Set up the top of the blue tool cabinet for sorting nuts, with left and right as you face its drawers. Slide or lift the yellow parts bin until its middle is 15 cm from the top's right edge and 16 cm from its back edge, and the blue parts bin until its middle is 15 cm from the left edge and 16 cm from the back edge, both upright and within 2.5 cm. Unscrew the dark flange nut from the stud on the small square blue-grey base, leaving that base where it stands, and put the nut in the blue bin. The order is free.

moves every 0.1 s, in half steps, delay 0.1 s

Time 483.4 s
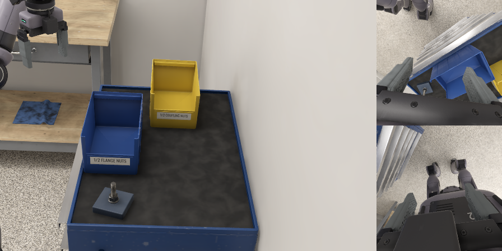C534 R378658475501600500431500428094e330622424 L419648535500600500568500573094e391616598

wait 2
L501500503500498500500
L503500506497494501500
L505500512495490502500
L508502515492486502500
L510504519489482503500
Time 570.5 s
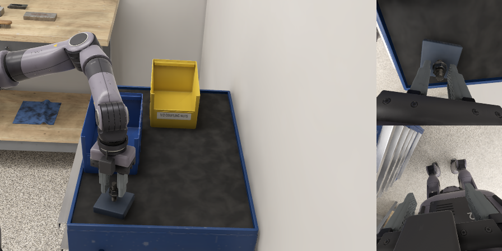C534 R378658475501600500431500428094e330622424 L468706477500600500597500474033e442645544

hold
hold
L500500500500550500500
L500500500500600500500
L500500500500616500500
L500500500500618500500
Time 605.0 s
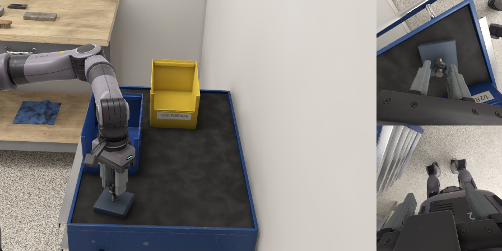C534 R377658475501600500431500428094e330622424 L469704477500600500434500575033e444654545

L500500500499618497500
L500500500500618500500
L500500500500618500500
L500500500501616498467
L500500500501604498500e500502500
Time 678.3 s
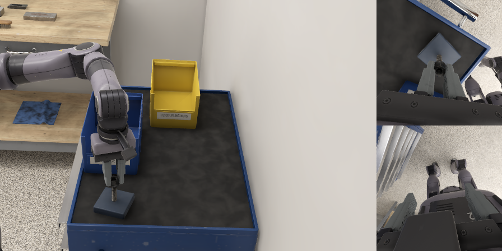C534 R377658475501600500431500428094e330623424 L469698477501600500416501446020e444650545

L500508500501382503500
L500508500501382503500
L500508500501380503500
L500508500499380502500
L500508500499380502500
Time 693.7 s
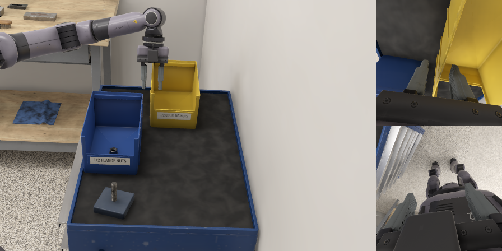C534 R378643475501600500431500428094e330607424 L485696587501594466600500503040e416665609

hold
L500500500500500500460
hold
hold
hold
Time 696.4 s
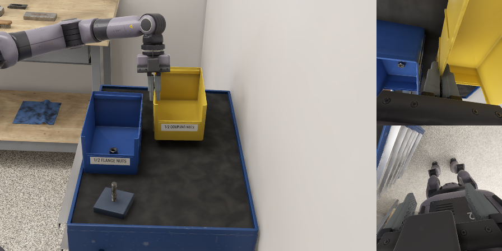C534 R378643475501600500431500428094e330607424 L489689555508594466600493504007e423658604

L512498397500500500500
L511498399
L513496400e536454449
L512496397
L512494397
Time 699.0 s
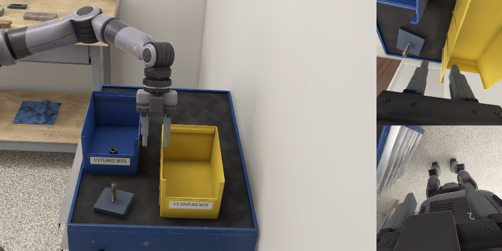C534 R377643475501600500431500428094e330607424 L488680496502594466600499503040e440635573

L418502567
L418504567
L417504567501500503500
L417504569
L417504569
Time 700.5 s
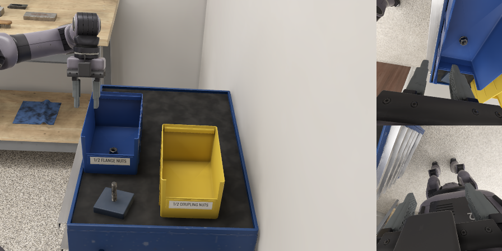C534 R377643475501600500431500428094e330607424 L443681532501594466600500504040e418665607

L511516488
L520534479
L517550484
L508560493
L501560498498500499500e486522506
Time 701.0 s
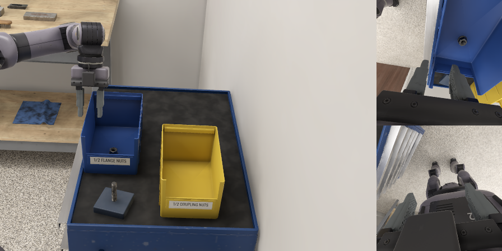C534 R378643475501600500431500428094e330607424 L447689528501594467600501504040e418665608

L500550500e486522506
L501526498
L500508500
hold
L500500500500500500460
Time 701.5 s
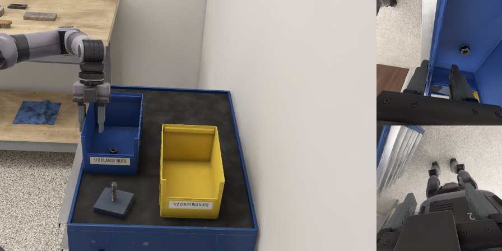C534 R377643475501600500431500428094e330607424 L447698528501594466600500503040e416668609

L500500500
hold
hold
hold
hold
hold
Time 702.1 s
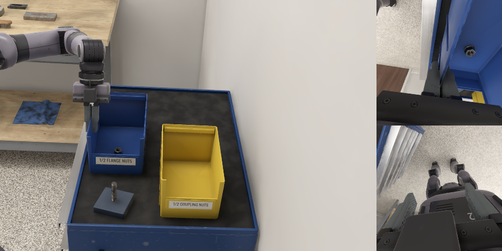C534 R377643475501600500431500428094e330607424 L447698528502594466600500504007e416668609

hold
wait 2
L500492500501500498500
L502482501501500494500
L503470499500498491500
L503466499500498491500
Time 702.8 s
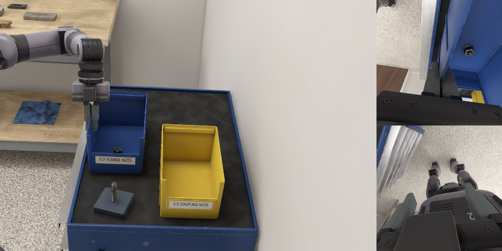C534 R378643475500600500431500428094e330607424 L447696528504594466600497504007e416667609

L502474501
hold
L500496500
hold
L501498503
L504498522500502496500
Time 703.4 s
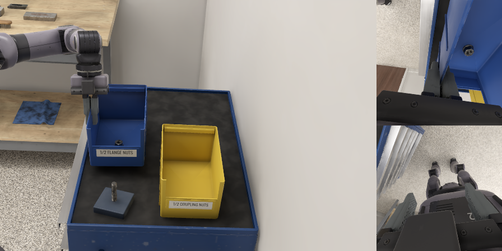C534 R378643475501600500431500428094e330607424 L447692528506594466600495505007e417667608

L509498546501502494500
L519498571e459550517
L528498588e457540518
L539498591e458510523
L549498590e463486526
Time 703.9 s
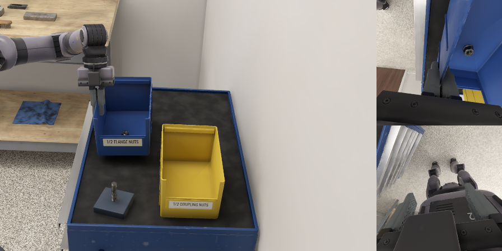C534 R378643475501600500431500428094e330607424 L452692545507594466600493503007e406675613

L558498583e479476518
L569496578e499480506
L578496571e515482497
L581496564e528478490
L585498557e538474484
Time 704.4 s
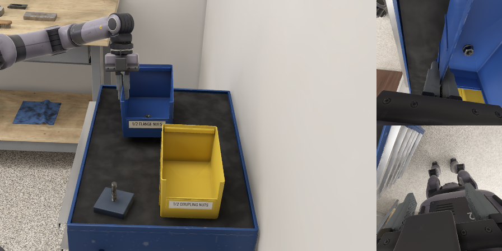C534 R378643475501600500431500428094e330607424 L470692567507594466600494503007e407669614

L590498553e546470477
L590502548
L584508543
L561514530501500498500
L539520516501500503500
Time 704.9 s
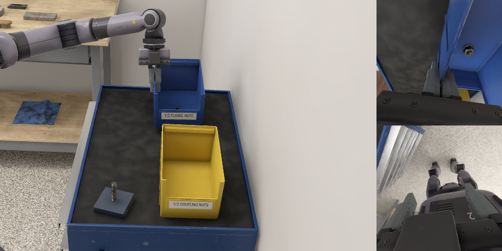C534 R378643475501600500431500428094e330607424 L491694581506594466600494503007e419660607

L521522507502500505500
L510520503502500505533
L504512502501500503500
hold
hold
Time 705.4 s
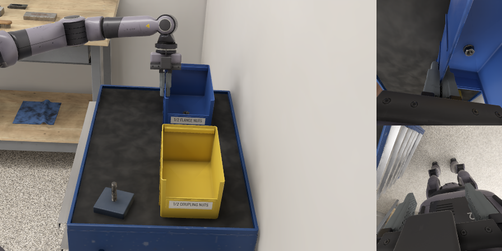C534 R377643475501600500431500428094e330607424 L495698583502594466600499503009e423657604

hold
hold
hold
hold
L500478500
L500452500
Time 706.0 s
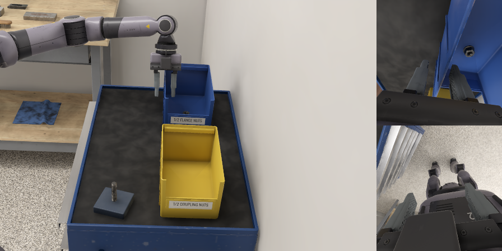C534 R378643475501600500431500428094e330607424 L495698583502594466600499503040e423657604

L499432497
L492424494504500497500
L473434479514500494500
L453454466524498490500
L444474456527496487500
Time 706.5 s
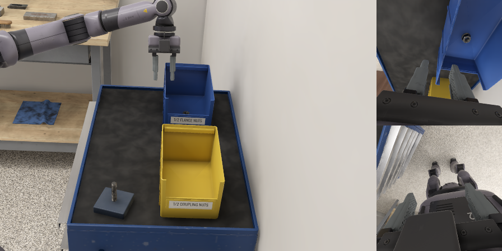C534 R378643475500600500431500428094e330607424 L491681580505596473600496503040e422657605

L440490452529496488500e482524513
L440496452529498488500
L440496454529498488500
L452498463524498490500
L467498473517500493500
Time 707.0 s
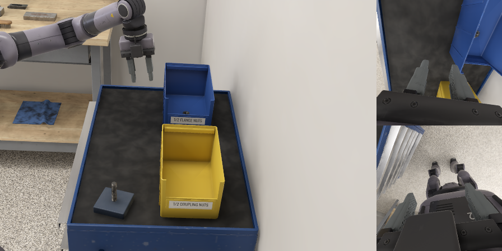C534 R377643475500600500431500428094e330607424 L476677567518598500598482503040e419660608

L483500486
L494502494502500501500
hold
hold
hold
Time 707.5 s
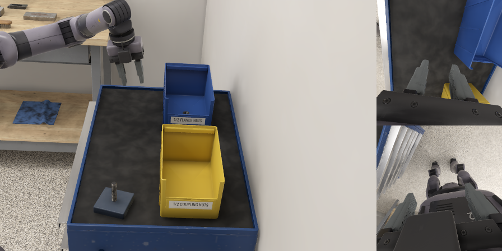C534 R377643475501600500431500428094e330607424 L472677564520598506598480502040e419660607

hold
hold
hold
hold
hold
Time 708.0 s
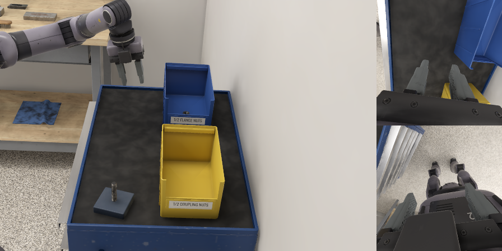C534 R377643475501600500431500428094e330607424 L472677564520598506598480502040e419660607

hold
hold
hold
hold
hold
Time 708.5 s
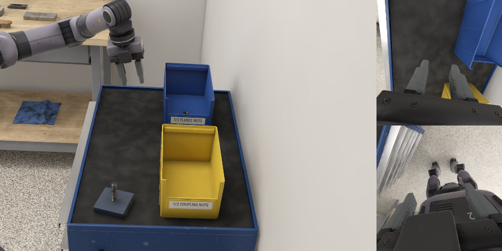C534 R377643475501600500431500428094e330607424 L472677564520598506598480502040e419660607

done
